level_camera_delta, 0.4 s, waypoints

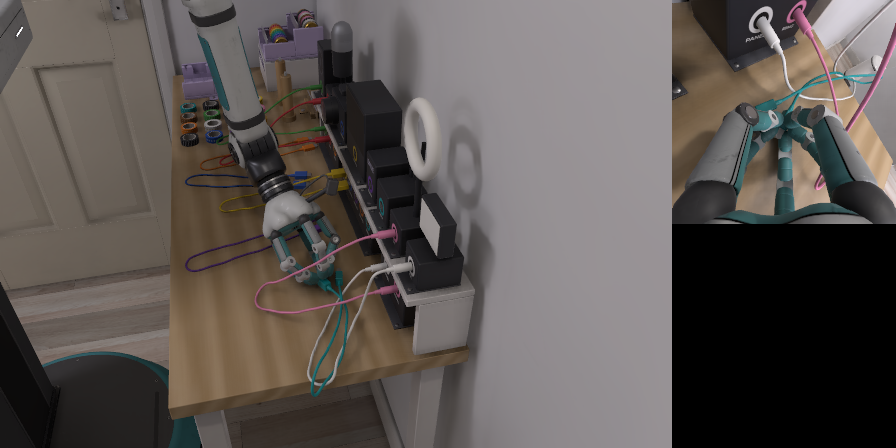R -44 657 735, 44 67 -60, -89 23 -40, 12, tips 0 -15 144, 12 -4 143, 8 10 143, -7 13 144, -13 -7 144. Base. Camera 682, -1 60 80, 100 2 0

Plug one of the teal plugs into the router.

R499502501500500500488t500503499i494502498m496495497r503492496l507505496 B500500500
